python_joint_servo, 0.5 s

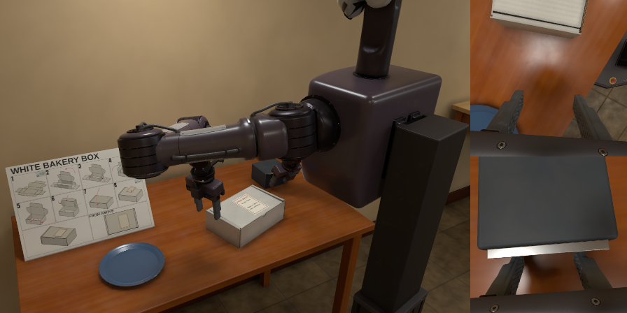R joints 7 17 -9 80 -14 -55 35, 573 -280 29, 47 -8 -88, -15 -99 0, 60. L joints 78 62 -96 117 -71 -9 67, 392 210 181, 2 -14 -99, -97 -23 1, 60. Torso joints 856. Base. Camera -447 799 876, 69 -57 -44, -63 -78 2
right.servo_j([0.118, 0.303, -0.163, 1.391, -0.250, -0.964, 0.607])
right.gripper.move(0.060)
left.servo_j([1.365, 1.074, -1.669, 2.048, -1.235, -0.151, 1.166])
left.gripper.move(0.060)
torso.move(0.856)
base.move(0.000, 0.000, 0.000)

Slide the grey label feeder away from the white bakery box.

right.servo_j([0.116, 0.310, -0.167, 1.400, -0.235, -0.944, 0.605])
left.servo_j([1.365, 1.075, -1.669, 2.050, -1.235, -0.151, 1.166])
